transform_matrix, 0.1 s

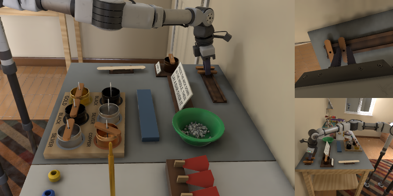R 956 46 30, 25 0 -97, 1 -100 1, 17. Base. Camera 647 -869 529, 6 82 -57, 100 -5 5
matrix: 0.968 0.014 0.251 0.956 0.015 -1.000 -0.002 0.046 0.251 0.006 -0.968 0.030; gripper: 0.017
base: 0.000 0.000 0.000

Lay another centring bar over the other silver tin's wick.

matrix: 0.968 -0.003 0.251 0.933 -0.001 -1.000 -0.007 0.026 0.251 0.006 -0.968 0.064; gripper: 0.000
